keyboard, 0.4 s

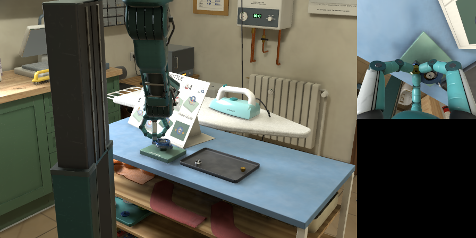R -94 633 1584, 0 100 -1, 89 -1 -45, 14, tips 0 -16 135, 13 7 135, -13 7 135. Base. Camera 691, 0 32 95, 100 -1 0

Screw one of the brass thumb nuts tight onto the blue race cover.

> e43 x14 thumb 0 -2 2 index 2 1 2 middle -3 2 2
